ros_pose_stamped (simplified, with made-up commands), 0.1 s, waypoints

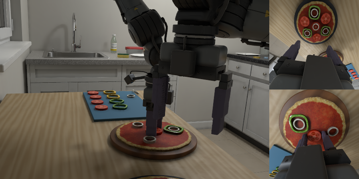R 273 -17 897, 0 0 -100, 58 82 0, 53. L 333 279 1034, 0 0 -100, 64 -77 0, 94. Base. Camera 543 667 1180, -28 -93 -23, -96 28 4
right_pose: {position: {x: 0.2729, y: -0.0173, z: 0.8972}, orientation: {x: -0.303, y: -0.953, z: -0.002, w: 0.001}}
right_gripper: {position: 0.0528}
left_pose: {position: {x: 0.3329, y: 0.2793, z: 1.0336}, orientation: {x: 0.941, y: 0.338, z: 0.001, w: 0.000}}
left_gripper: {position: 0.0940}
base: {forward: 0.0000, left: 0.0000, turn_left: 0.000}

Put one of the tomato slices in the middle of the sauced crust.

right_pose: {position: {x: 0.2729, y: -0.0173, z: 0.9017}, orientation: {x: -0.303, y: -0.953, z: -0.002, w: 0.001}}
left_pose: {position: {x: 0.3335, y: 0.2787, z: 1.0336}, orientation: {x: 0.942, y: 0.337, z: 0.001, w: -0.002}}
base: {forward: 0.0001, left: -0.0001, turn_left: 0.000}
